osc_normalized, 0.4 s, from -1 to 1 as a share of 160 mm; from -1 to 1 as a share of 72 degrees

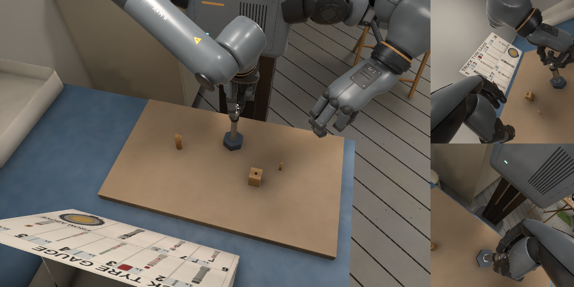R 358 58 156, 33 0 -95, -95 0 -33, 14, tips 17 32 124, 25 62 124, 6 64 125, -14 42 57. L 406 266 236, 4 -3 -100, -74 68 -5, 44, tips 17 -16 124, 26 -77 125, 6 -77 125, -13 -40 67. Camera 851 171 726, -55 -18 -81, -28 96 -3

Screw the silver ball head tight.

[-0.009, 0.009, -0.003, 0.000, 0.001, -0.662, 0.99, 0.000, 0.000, 0.000, 0.000, 0.000, 0.000, 0.000, 0.000, 0.000, 0.000, 0.000, 0.000, 0.000, 0.000, 0.000, 0.000, 0.000, 0.000, 0.07, 0.000, 0.000, 0.000, 0.000, 0.000, 0.000, 0.000, 0.000, 0.000, 0.000, 0.000, 0.000]
